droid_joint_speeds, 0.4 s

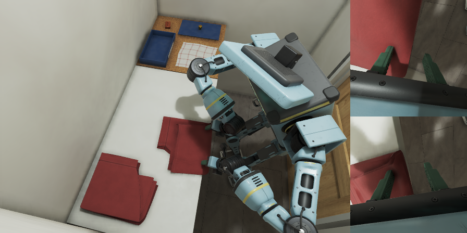R joints 123 -6 -109 113 -97 99 54, 339 -4 10, 26 -39 -88, -85 33 -40, 60. L joints 114 64 -103 136 63 -54 -36, 411 182 11, 27 -36 -89, -85 34 -40, 59. Torso joints 357. Base. Camera 652 502 1059, -10 -51 -85, -98 19 0

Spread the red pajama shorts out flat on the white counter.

[0.00, -0.24, -0.12, -0.03, -0.06, 0.16, 0.36, 0.46, -0.18, 0.17, -0.02, 0.11, -0.50, 0.27, 0.04, 0.47, 0.000, 0.000, 0.000, 0.000]
